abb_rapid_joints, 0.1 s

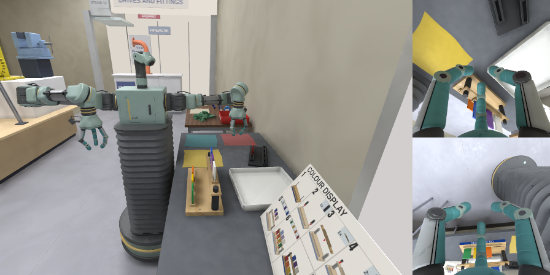R joints 106 39 -89 121 -111 113 83, 400 -149 230, 0 1 -100, -79 61 0, 44, tips 0 -30 146, 26 15 147, -26 15 146. L joints 94 109 -73 117 -134 139 36, 217 557 219, 0 -1 -100, 19 98 -1, 33, tips 0 25 147, 22 -12 146, -21 -12 147. Torso joints 338. Base. Camera 1294 307 617, -93 7 -37, 7 100 1
T_ROB_R: MoveAbsJ [105.8,39.2,-89.2,120.9,-111.0,112.7,83.2], vmax, fine, tool0;
T_ROB_R: g_MoveTo 43.8;
T_ROB_R: Set_thumb [0.0,-30.2,146.3];
T_ROB_R: Set_index [25.6,14.7,146.6];
T_ROB_R: Set_middle [-26.0,14.8,146.1];
T_ROB_L: MoveAbsJ [93.8,108.6,-73.4,117.3,-134.4,138.8,35.8], vmax, fine, tool0;
T_ROB_L: g_MoveTo 33.4;
T_ROB_L: Set_thumb [0.0,24.9,146.8];
T_ROB_L: Set_index [21.6,-12.2,146.4];
T_ROB_L: Set_middle [-21.2,-12.2,146.8];
Set_torso [337.6];
Set_base [0.0,0.0,0.0];

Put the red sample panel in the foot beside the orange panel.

T_ROB_R: MoveAbsJ [105.8,39.1,-89.2,120.9,-111.0,112.7,83.2], vmax, fine, tool0;
T_ROB_R: g_MoveTo 44.1;
T_ROB_R: Set_thumb [0.0,-30.0,146.1];
T_ROB_R: Set_index [25.5,14.9,146.6];
T_ROB_R: Set_middle [-27.0,15.5,146.2];
T_ROB_L: MoveAbsJ [90.9,116.1,-75.4,112.0,-133.1,131.8,24.6], vmax, fine, tool0;
T_ROB_L: g_MoveTo 33.1;
T_ROB_L: Set_thumb [0.0,25.0,146.7];
T_ROB_L: Set_index [21.4,-12.0,147.2];
T_ROB_L: Set_middle [-21.3,-12.2,146.8];
